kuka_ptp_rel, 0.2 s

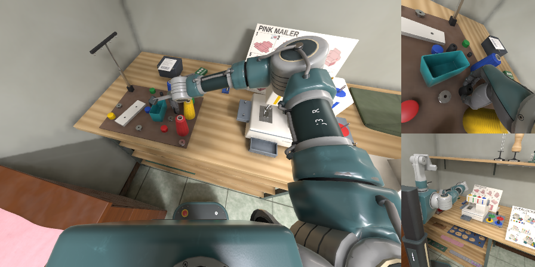R joints 96 11 -116 90 56 -47 75, 576 123 31, 0 1 -100, 91 42 0, 20, tips 14 28 124, 24 62 125, 6 64 125, -10 41 57, -22 41 51. Torso joints 636. Base. Head 0 59. Camera 122 -2 542, 52 0 -86, 0 -100 0

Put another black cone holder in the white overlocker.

PTP_REL {A1 0.66, A2 0.31, A3 0.32, A4 0.42, A5 0.78, A6 -0.29, A7 -0.49}
GRIP(4.6)
SET_thumb({thumb_x 0.6, thumb_y 2.3, thumb_z -0.7})
